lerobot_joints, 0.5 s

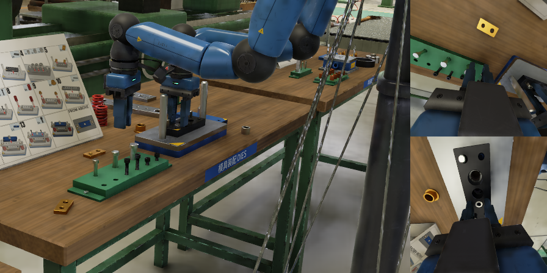R joints -28 9 87 0 -96 124, 445 -24 65, 0 0 -100, -99 11 0, 27. L joints -5 12 90 0 -102 7, 509 182 102, 0 0 -100, 4 -100 0, 19. Torso joints 801. Base. Camera -127 1456 529, 30 -90 -30, -94 -33 7
{"right_j1.pos": -27.7, "right_j2.pos": 8.8, "right_j3.pos": 87.1, "right_j4.pos": -0.1, "right_j5.pos": -95.8, "right_j6.pos": 123.9, "right_grip.pos": 29, "left_j1.pos": -4.6, "left_j2.pos": 11.9, "left_j3.pos": 89.8, "left_j4.pos": -0.2, "left_j5.pos": -101.6, "left_j6.pos": 6.6, "left_grip.pos": 20, "t1.pos": 800.9, "forward.pos": 0.0, "left.pos": 0.0, "turn_left.pos": 0.0}

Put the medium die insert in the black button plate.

{"right_j1.pos": -23.6, "right_j2.pos": 9.1, "right_j3.pos": 93.3, "right_j4.pos": 0.2, "right_j5.pos": -102.9, "right_j6.pos": 120.9, "right_grip.pos": 29, "left_j1.pos": -4.7, "left_j2.pos": 11.9, "left_j3.pos": 89.7, "left_j4.pos": -0.2, "left_j5.pos": -101.5, "left_j6.pos": 6.7, "left_grip.pos": 20, "t1.pos": 800.8, "forward.pos": 0.0, "left.pos": 0.0, "turn_left.pos": 0.0}
